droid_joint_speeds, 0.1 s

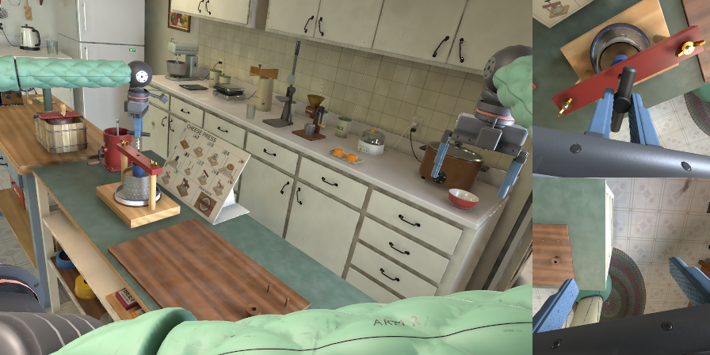R joints 140 63 -123 88 110 -103 21, 740 -572 515, 0 0 -100, 0 -100 0, 110. L joints 104 54 -100 84 98 -92 -27, 869 447 297, 0 0 -100, -83 -56 0, 19. Torso joints 709. Base. Camera -30 -499 749, 83 38 -41, 48 -87 15

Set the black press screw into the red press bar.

[0.00, 0.00, 0.00, 0.00, 0.00, 0.00, 0.00, 0.00, -0.03, 0.01, 0.00, 0.00, -0.02, 0.02, 0.00, 1.00, 0.000, 0.000, 0.000, 0.00]
